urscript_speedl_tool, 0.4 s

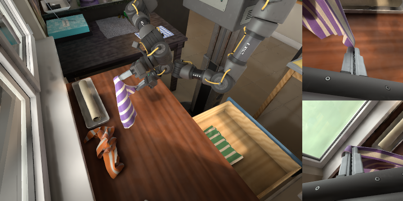R -140 480 536, -88 42 -24, -2 45 89, 2. L -84 700 700, -75 65 -14, -18 0 98, 2. Camera 1606, -1 76 65, 100 1 0

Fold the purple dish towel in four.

speedl(in_tool([-0.047, 0.013, 0.003, 0.00, 0.00, 0.00]), a=5) # right
rq_move(255) # right
speedl(in_tool([-0.040, -0.046, 0.076, 0.00, 0.00, 0.00]), a=5) # left
rq_move(254) # left
